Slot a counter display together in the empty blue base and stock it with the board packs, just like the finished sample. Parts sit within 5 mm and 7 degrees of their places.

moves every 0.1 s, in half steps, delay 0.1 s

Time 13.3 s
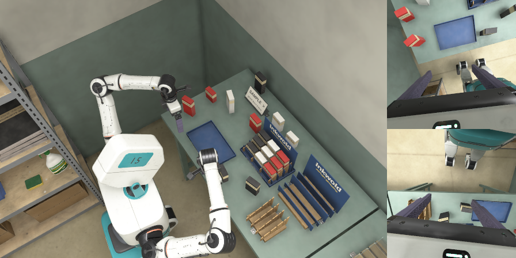C558 R492873409500600500459500591128e500819335 L452859487500600500541500409128e380806500

hold
R500496500 L500496500
R500486500e500486500 L500486500e500486500
R500470500e500468500 L500470500e500468500
R500458500e500458500 L500458500e500458500
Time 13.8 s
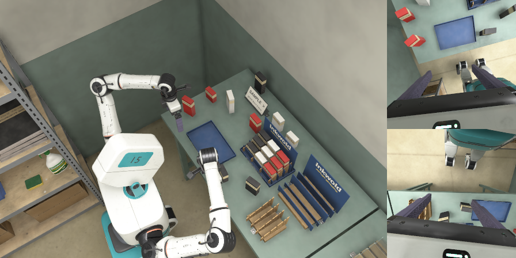C558 R492869409500600500459500591128e500816335 L452855487500600500541500409128e380803500

R500450500e498456502 L500450500e500456498
R500450500e498456502 L500450500e502456498
R500454500e500456500 L500452500e500456498
R500458500e500458500 L500458500e500458500
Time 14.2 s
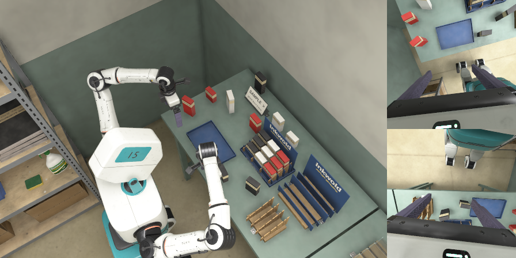C558 R492859409500600500459500591128e500806336 L452845487500600500541500409128e380793500

R500460500e500460500 L500462500e500460500
R500462500e500462500 L500464500e500462502
R500460500e500460500 L500460500e500460500
R500462500e500460500 L500460500e500460500
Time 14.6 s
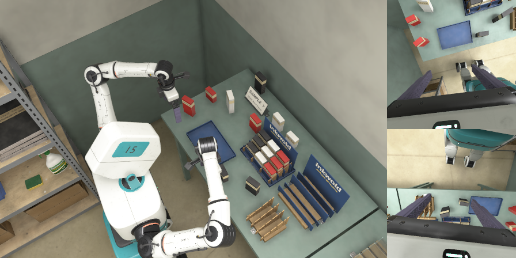C558 R492850409500600500459500591128e500797336 L452836487500600500541500409128e380784500

R500462500e500460500 L500460500e500460500
R500464500e502462500 L500464500e500460502
R500470500e504462498 L500472500e498462504
Re502478498 L500486500e498478504
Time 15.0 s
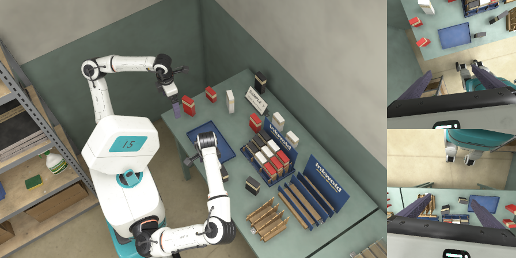C558 R492842409500600500459500591128e500789336 L452828487500600500541500409128e380775500

hold
R500500500
hold
hold
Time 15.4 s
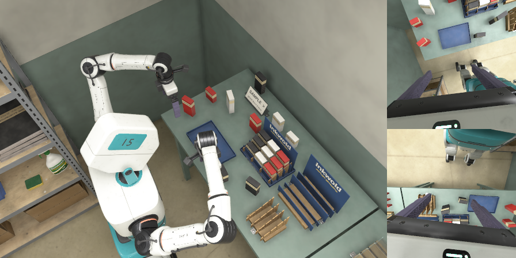C558 R492842409500600500459500591128e500788335 L452828487500600500541500409128e380775500

R512510497500500500460
R528526495500498500460
R550548490500496500460
R565566487500496500500
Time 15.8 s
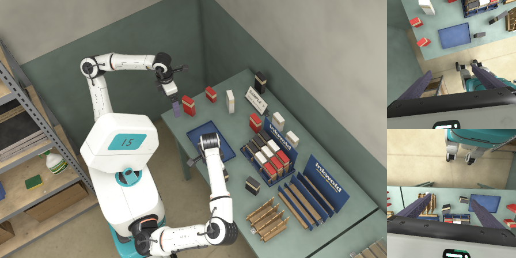C558 R498848408500600500458500591126e503792334 L452828487500600500541500409128e380775500

R575574484500496500460
R577574484500496500460e519540481
R575574484500496498460
R573574484500496498460
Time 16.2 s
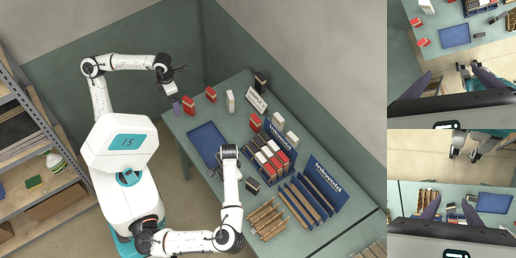C558 R515864405499600500455500589045e508801330 L452828487500600500541500409128e380775500

R575574484500494498477
R577574484
R575574484502496498500
R573574484500494500500
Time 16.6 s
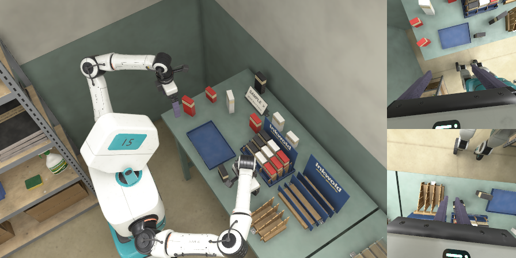C558 R531880401500600500452500588022e511811329 L452828487500600500541500409128e380775500

R575574484e510536510
R571570487500496498500e509532512
R554552489e506526508
R536534494502498498500e504518506
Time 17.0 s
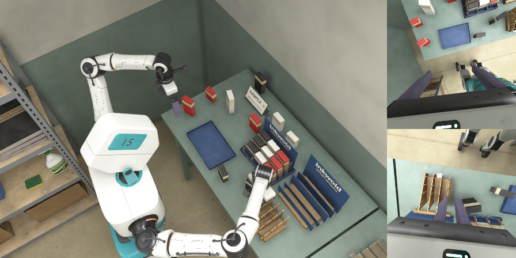C558 R545895398499600499449500586022e513819331 L453828487500600500541500409128e380775500

R518516499
hold
R500498500
hold
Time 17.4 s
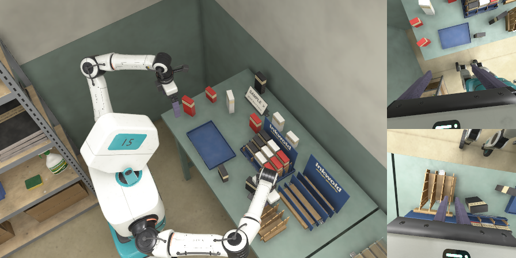C558 R548897398500600500448500586022e513820332 L452828487500600500541500409128e380775500

hold
hold
R504514502
R506534500
R504560500498498500500
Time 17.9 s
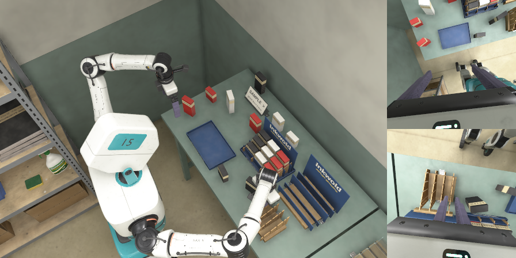C558 R548899398500600500449500586022e514822332 L452828487500600500541500409128e380775500

R502576500
R502572500
R500558500
R500542500
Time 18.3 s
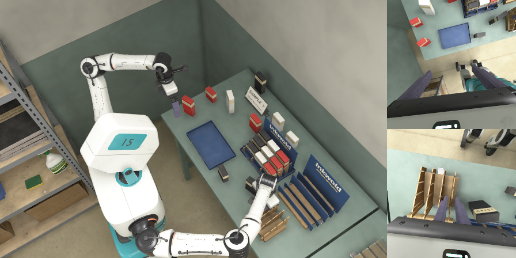C558 R549914398500600499448500585022e515829334 L452828487500600500541500409128e380775500

R500528500
R500514500
hold
hold
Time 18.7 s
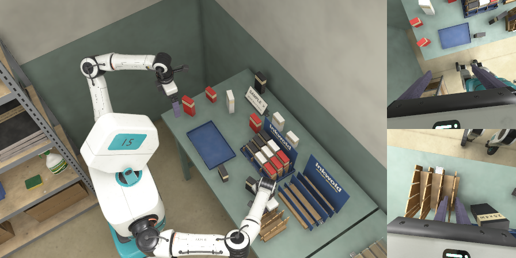C558 R549919398500600499448500585022e515831335 L452828487500600500541500409128e380775500

R502498500500500500478
hold
R500500500
hold
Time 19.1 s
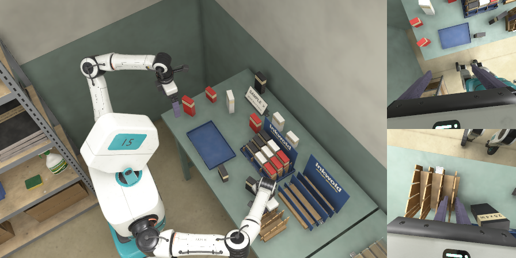C558 R549919398500600499448500585022e515831335 L452828487500600500541500409128e380775500

hold
hold
hold
hold
R500486500
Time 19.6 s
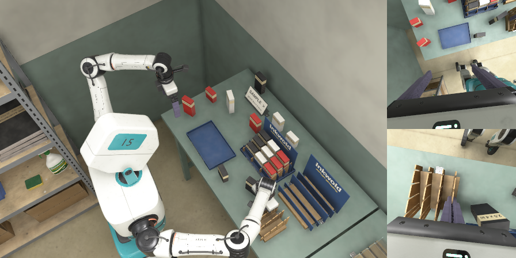C558 R549919398500600499448500585003e515831335 L452828487500600500541500409128e380775500

R500470500
R500454500
R500446502500502500500
R499440516500512500500
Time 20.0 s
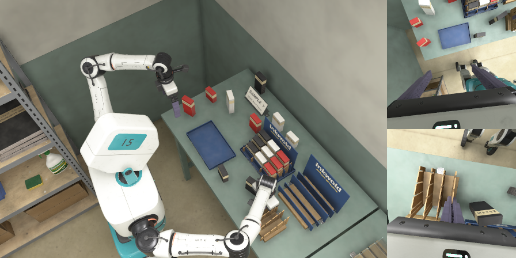C558 R549910398500600500448500586003e514827333 L452828487500600500541500409128e380775500

R495442528500522500500e499468524
R494444538500528500500e497468530
R496448542500532500500e498474536
R496452544500534500500
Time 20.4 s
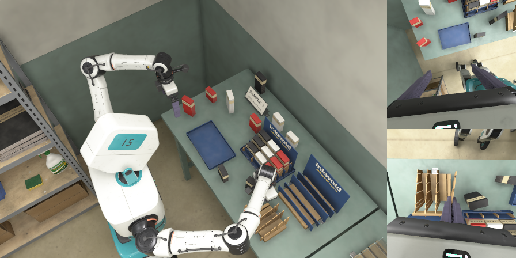C558 R548898405500600500467500594003e514820339 L452828487500600500541500409128e380775500

R496458542500530500500
R496466532500522500500
R497478520502516500500
R500490508
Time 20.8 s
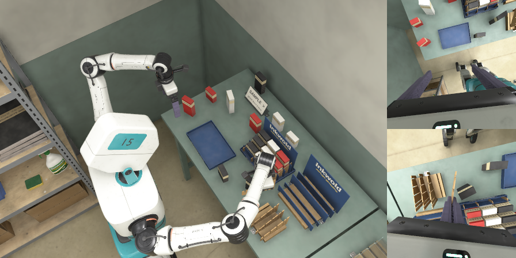C558 R547891413500600500484500599003e513817346 L452828487500600500541500409128e380775500

R500496502500502500500
hold
hold
hold
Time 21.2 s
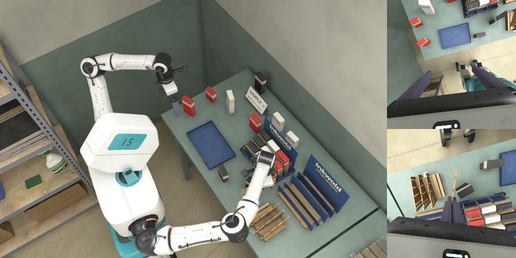C558 R547890413500600500485500599003e513817346 L452828487500600500541500409128e380775500

B500500506
B500500517
B500500530
R498500504 L498500502 B500500541
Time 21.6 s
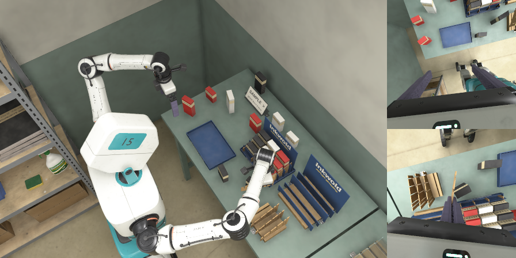C558 R546890420500600500480500598003e515817351 L448828489500600500545500411128e375775499

B500500551
R500500502 L498500500 B500500559
L498500500 B500500566
B500500572
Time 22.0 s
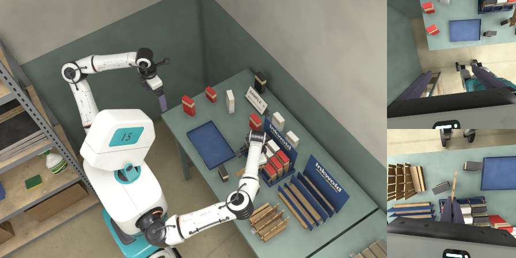C558 R538890445500600500464500593003e520817372 L430828496500600500560500420128e356775493

L498500500 B500500576
R498500502 L498500500 B500500577
B500500576
R500500500 B500500574
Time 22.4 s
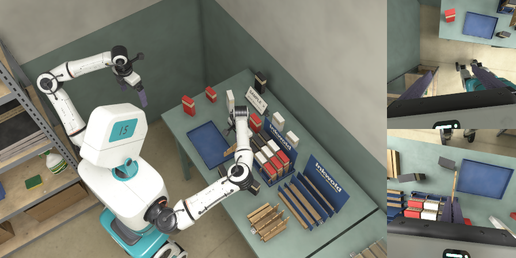C558 R521890475500600500443500582003e520817400 L404828500500600500577500436128e333775480

B500500570
B500500563
B500500555
B500500546
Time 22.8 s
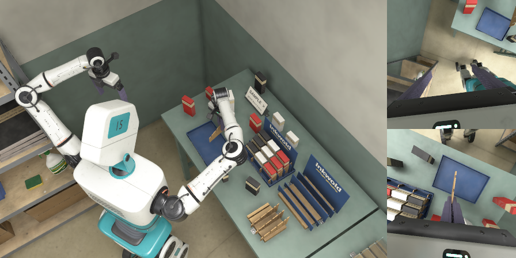C558 R502890497500600500428500570003e516817423 L382828498500600500588500452128e317775465

R502500498 L502500500 B500500535
B500500523
B500500511
R504500498 L504500500
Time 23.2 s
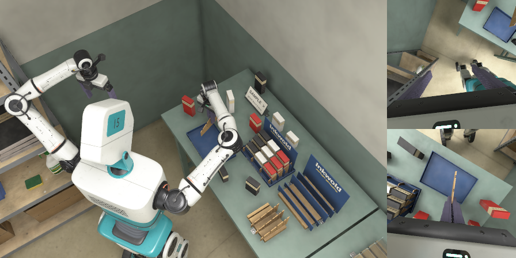C558 R494890504500600500423500564003e513817432 L374828496500600500591500459128e311775458

hold
hold
hold
R492510506500506500500
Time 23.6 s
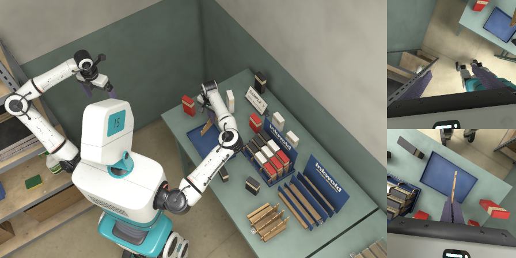C558 R495890504500600500423500564003e514817431 L375828496500600500591500459128e312775458

R483524515500514500500
R471544525500524500500
R462560536500530500500
R456566540500534500500
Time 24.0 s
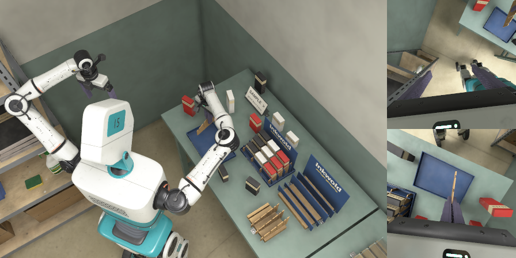C558 R489899509500600499435500576003e508822437 L375828496500600500591500459128e312775458

R458564538502534500500
R467548530502526500500
R479530519502516500500
R488514511502508500500
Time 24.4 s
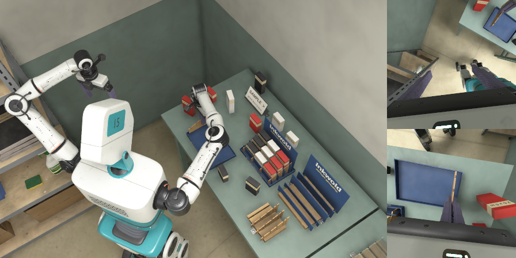C558 R481910515500600500451500587003e500829444 L375828496500600500591500459128e312775458

hold
hold
hold
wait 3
R502514500
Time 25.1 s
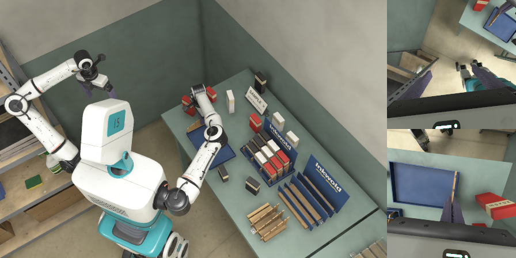C558 R481910516500600500452500588003e499829444 L375828496500600500591500459128e312775458

R502530500
R500534500
R500528500
R500524500
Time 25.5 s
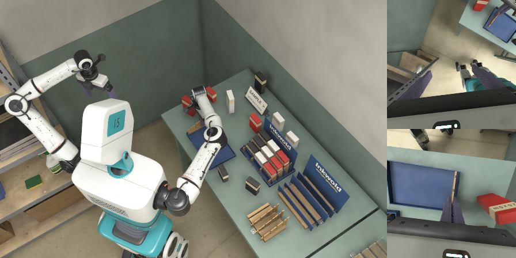C558 R481916516500600500452500588003e499832444 L375828496500600500591500459128e312775458

R500520500
R500516500
R500512500
hold
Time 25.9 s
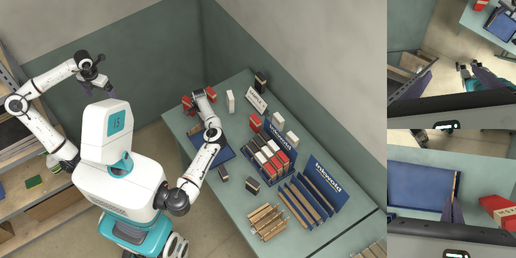C558 R481920516500600500452500588003e498835445 L375828496500600500591500459128e312775458

R500502500
hold
hold
R500502500500500500510
R500502500500500500505
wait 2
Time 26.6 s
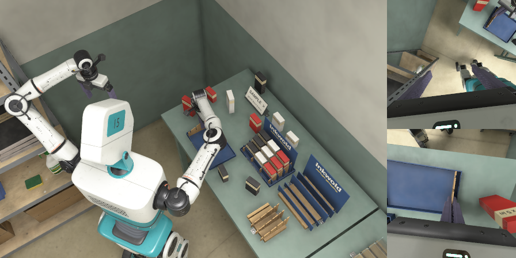C558 R481920516499600500452500588004e498835445 L375828496500600500591500459128e312775458

hold
hold
hold
hold
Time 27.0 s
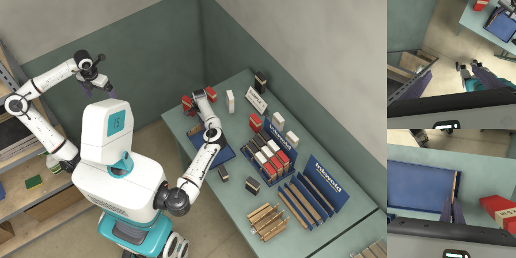C558 R481920516500600500452500588005e498835445 L375828496500600500591500459128e312775458

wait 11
R500500500500500500510
hold
hold
hold
hold
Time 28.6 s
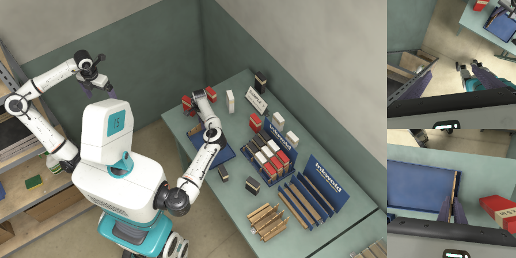C558 R481920516500600500452500588015e498835445 L375828496500600500591500459128e312775458

hold
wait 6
R500484500
R500464500
R500438500
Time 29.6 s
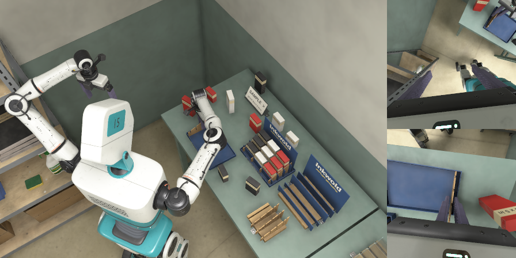C558 R481917516500600500452500588015e499833444 L375828496500600500591500459128e312775458

R500420500
R502418498
R506428492
R523450469498498500500
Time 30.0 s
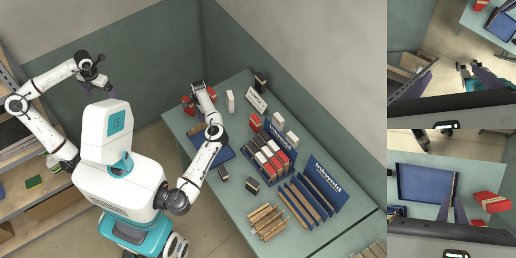C558 R482900515500600500452499588015e501824443 L375828496500600500591500459128e312775458

R541470444498494500500e558466453
R556484425500492500500
R564490417500492500507
R566494415498492500500
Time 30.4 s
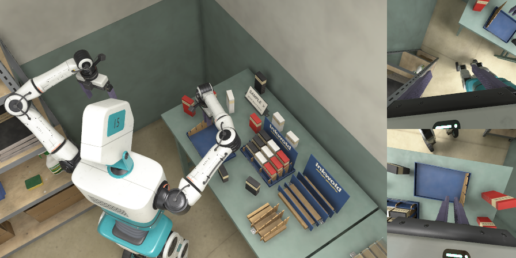C558 R493895500500600501447499585015e516818429 L375828496500600500591500459128e312775458

R566498413498492500500
R566500413498492500500
R566500413498492500500
R566500413498490500500
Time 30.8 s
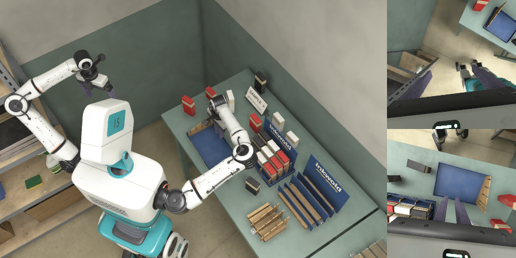C558 R507895482500600501442499582022e530818410 L375828496500600500591500459128e312775458

R566502413498490500500e536502408
R564502413498492500500
R564502415498492500500
R566502415498492500500
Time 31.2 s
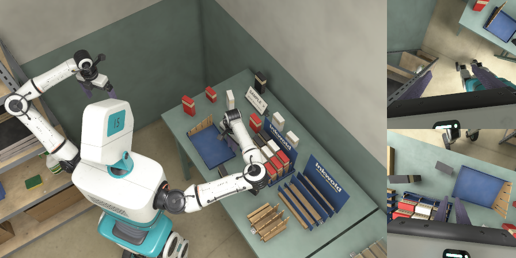C558 R522895463500600501437499577022e537820389 L375828496500600500591500459128e312775458

R566502413498492500500
R564504413498492498500
R564504415498492498500
R564502415498492500500
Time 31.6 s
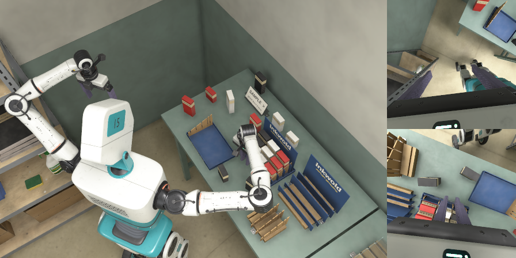C558 R536896444500600500432500573022e538825369 L375828496500600500591500459128e311775458

R560500419498492500500
R549500438498494498500
R532500458498496498500
R515500481
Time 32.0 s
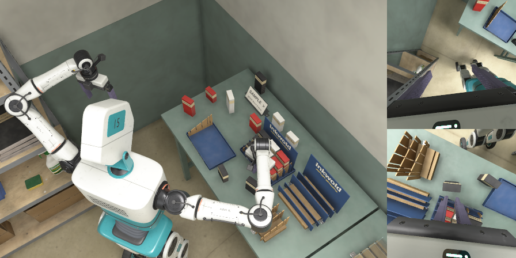C558 R547896430500600500428500570022e536830356 L375828496500600500591500459128e312775458

hold
R500500500500500500500
hold
hold
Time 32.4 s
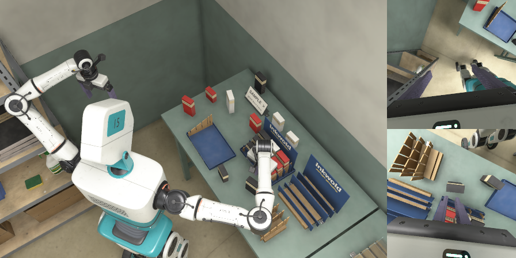C558 R547896430500600500428500570022e536830355 L375828496500600500591500459128e312775458

B500500499
B500500489
B500500472
R502500498 L502500500 B500500455
R502500496 B500500444
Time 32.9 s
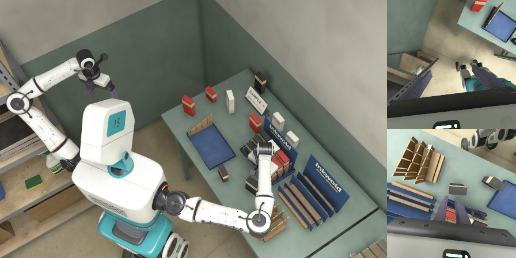C558 R549896422500600500432500574022e533830345 L381828498500600500589500454128e317775465

L504500500 B500500440
B500500445
R500500500 L500500500 B500500456
L498500500 B500500473
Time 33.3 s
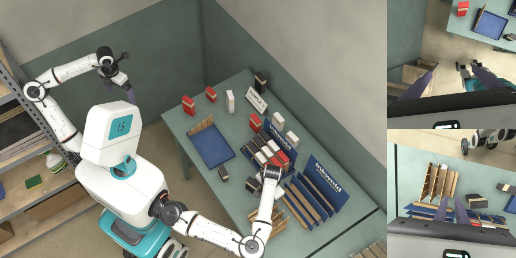C558 R553896395500600500446500584022e524830324 L400828499500600500580500440128e331774478

R500500502
R498500504 L496500500
hold
hold
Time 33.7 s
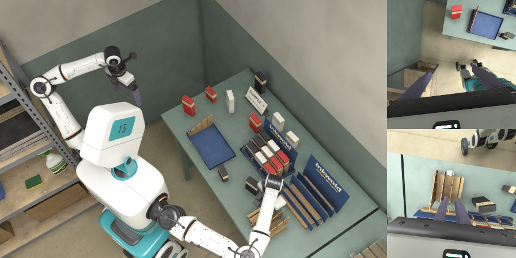C558 R553896391500600500448500586022e523830322 L403828499500600500578500437128e332775479

hold
hold
hold
R502516496
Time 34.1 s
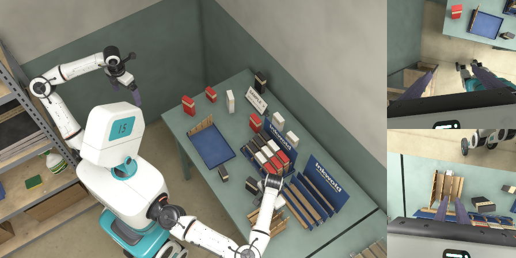C558 R553896391500600500448500586022e523830322 L403828499500600500578500437128e332775479

R504536494
R504562494
R504580496
R502578498
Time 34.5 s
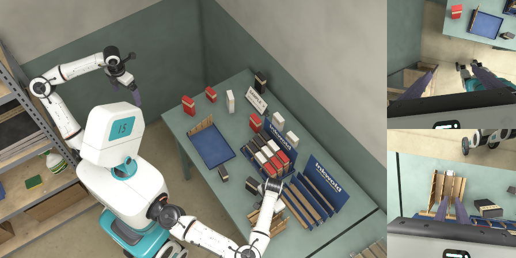C558 R553908390500600500448500586022e523832322 L403828499500600500578500437128e332775479

R500562498
R500544500
R500530500
R500514500
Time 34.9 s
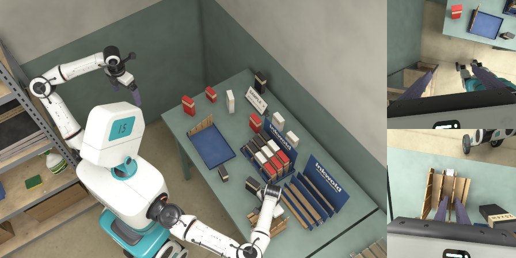C558 R553919390500600500448500586022e524833324 L403828499500600500578500437128e332775479

R500504500
hold
R500500500500500500478
hold
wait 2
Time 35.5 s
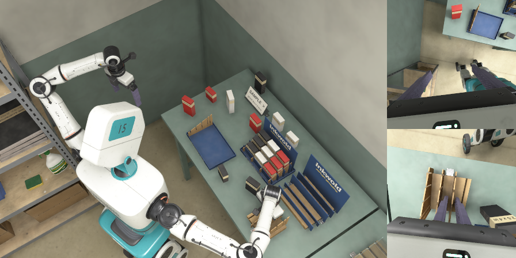C558 R553919390500600500448500586022e524833324 L403828499500600500578500437128e332775479

hold
hold
hold
hold
R500482500
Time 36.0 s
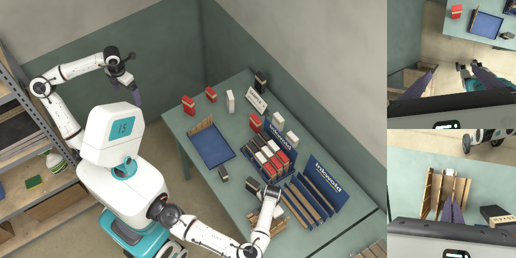C558 R553919390500600500448500586003e524833324 L403828499500600500578500437128e332775479

R500462500
R500438502
R496422508
R485418527
